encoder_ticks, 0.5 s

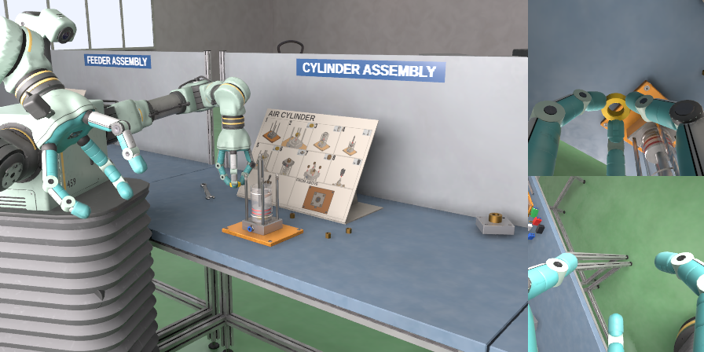R joints 151 82 -112 115 -130 109 4, 444 -480 308, 66 -11 -75, -74 13 -67, 86, tips 0 -51 147, 45 25 147, -45 25 147. L joints 106 65 -95 125 -117 116 64, 382 313 109, 0 0 -100, 74 68 0, 23, tips 0 20 146, 17 -10 146, -17 -10 146. Torso joints 247. Base. Camera 804 -1148 504, -22 94 -24, 97 22 -2
3767,2986,770,3357,574,3291,2099,86,0,-51,147,45,25,147,-45,25,147,3257,2793,970,3467,712,3364,2771,23,0,20,146,17,-10,146,-17,-10,146,247,0,0,2048

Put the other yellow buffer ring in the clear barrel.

3767,2986,770,3357,574,3292,2098,86,0,-51,147,45,25,147,-45,25,147,3399,2565,995,3201,758,3524,2761,9,0,7,141,2,-1,138,-2,-1,138,247,0,0,2048
